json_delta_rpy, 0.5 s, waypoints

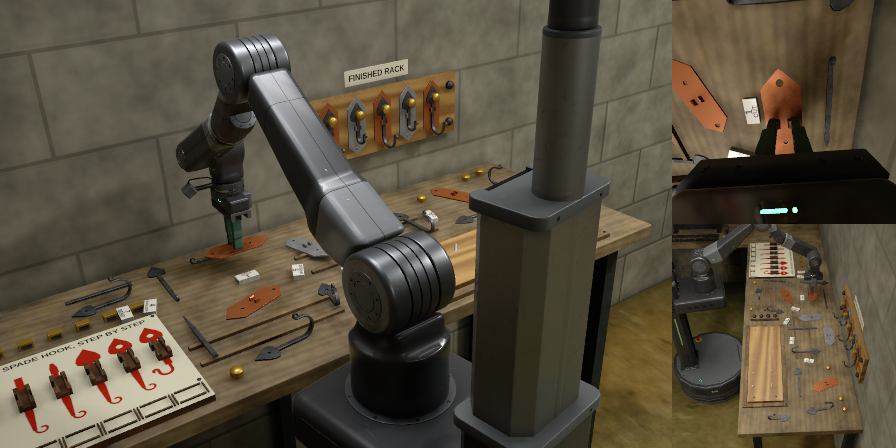R 701 -136 872, 1 0 -100, 98 -18 1, 20. Base. Camera -518 598 1572, 69 -58 -43, -66 -74 -5

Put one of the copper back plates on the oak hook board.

{"arm": {"position": {"x": -88.6, "y": -103.9, "z": 37.4}, "rotation": {"roll": -0.2, "pitch": 0.3, "yaw": 19.9}, "grip": 0.00}}
